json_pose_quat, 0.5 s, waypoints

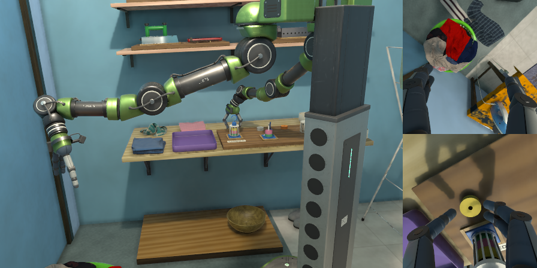R 751 -370 64, 0 0 -100, -84 -54 0, 49, tips 0 -34 145, 12 33 147, -12 32 147. L 404 795 222, 0 0 -100, -100 0 0, 126, tips 0 75 145, 12 -74 147, -12 -74 147. Base. Camera -668 1106 676, 73 -62 -30, -66 -75 -4
{"right": {"position": [0.751, -0.370, 0.064], "rotation": [0.001, -0.878, 0.479, 0.001], "gripper": 0.049, "thumb": [0.000, -0.034, 0.145], "index": [0.012, 0.033, 0.147], "middle": [-0.012, 0.032, 0.147]}, "left": {"position": [0.404, 0.795, 0.222], "rotation": [0.001, -0.707, 0.707, 0.000], "gripper": 0.126, "thumb": [0.000, 0.075, 0.145], "index": [0.012, -0.074, 0.147], "middle": [-0.012, -0.074, 0.147]}, "base": [0.000, 0.000, 0.000]}

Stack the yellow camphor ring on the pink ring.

{"right": {"position": [0.751, -0.370, 0.043], "rotation": [0.001, -0.878, 0.478, 0.001], "gripper": 0.034, "thumb": [0.000, -0.026, 0.145], "index": [0.012, 0.024, 0.147], "middle": [-0.012, 0.024, 0.146]}}
